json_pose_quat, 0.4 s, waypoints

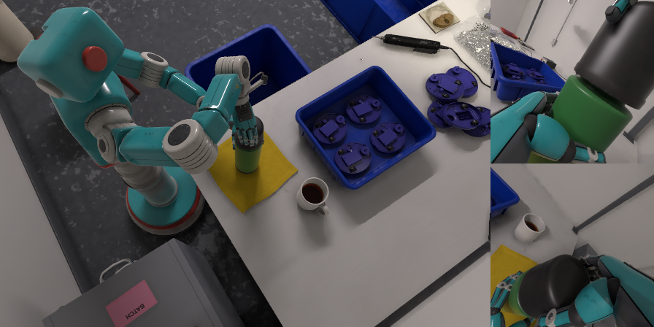R 326 -257 255, 1 0 -100, -24 -97 0, 63, tips 12 -7 81, 13 74 80, 2 71 81, -8 67 80, -18 66 69. L 324 -258 152, -33 -94 -6, -94 33 0, 63, tips 11 6 81, 14 -72 81, 3 -71 82, -8 -71 80, -18 -69 68. Camera 133 -542 1021, 17 26 -95, 84 -54 0
{"right": {"position": [0.326, -0.257, 0.255], "rotation": [0.000, -0.993, 0.121, -0.004], "gripper": 0.063, "thumb": [0.012, -0.007, 0.081], "index": [0.013, 0.074, 0.080], "middle": [0.002, 0.071, 0.081], "ring": [-0.008, 0.067, 0.080], "little": [-0.018, 0.066, 0.069]}, "left": {"position": [0.324, -0.258, 0.152], "rotation": [0.559, 0.422, -0.595, 0.394], "gripper": 0.063, "thumb": [0.011, 0.006, 0.081], "index": [0.014, -0.072, 0.081], "middle": [0.003, -0.071, 0.082], "ring": [-0.008, -0.071, 0.080], "little": [-0.018, -0.069, 0.068]}}

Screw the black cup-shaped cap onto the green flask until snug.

{"right": {"position": [0.324, -0.260, 0.253], "rotation": [-0.001, -0.992, 0.122, -0.004], "gripper": 0.055, "thumb": [0.009, 0.000, 0.082], "index": [0.012, 0.061, 0.084], "middle": [0.003, 0.066, 0.082], "ring": [-0.008, 0.064, 0.081]}, "left": {"position": [0.321, -0.260, 0.151], "rotation": [0.559, 0.422, -0.596, 0.394], "gripper": 0.053, "thumb": [0.011, -0.045, 0.068], "index": [0.014, -0.035, 0.083], "middle": [0.003, -0.051, 0.082], "ring": [-0.008, -0.059, 0.082], "little": [-0.018, -0.066, 0.069]}}
